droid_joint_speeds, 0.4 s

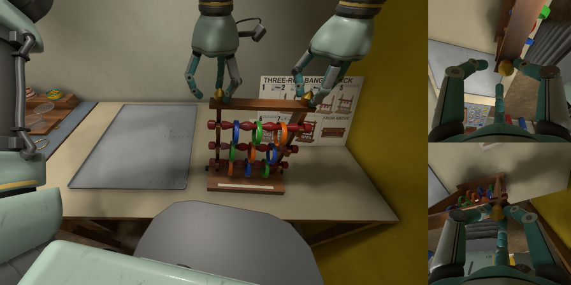R joints 134 30 -110 94 -90 112 -31, 461 -155 356, 0 0 -100, -61 -79 0, 20, tips 0 -24 146, 13 9 149, -8 13 149. L joints 129 21 -101 92 -91 113 -95, 446 71 355, 0 0 -100, -59 -81 0, 55, tips 0 36 147, 27 -16 147, -34 -20 147. Torso joints 301. Base. Head 10 48. Camera 103 14 554, 66 12 -75, 17 -98 0

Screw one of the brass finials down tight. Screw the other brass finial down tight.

[0.00, 0.00, 0.00, 0.00, 0.00, 0.00, 0.00, 0.69, 0.000, -0.087, 0.022, 0.057, 0.036, 0.014, -0.043, 0.046, 0.011, 0.00, 0.00, 0.00, 0.00, 0.00, 0.00, 0.00, 0.61, 0.000, 0.000, 0.000, 0.000, 0.000, 0.000, 0.000, 0.000, 0.000, 0.000, 0.000, 0.000, 0.000, 0.00, 0.00]
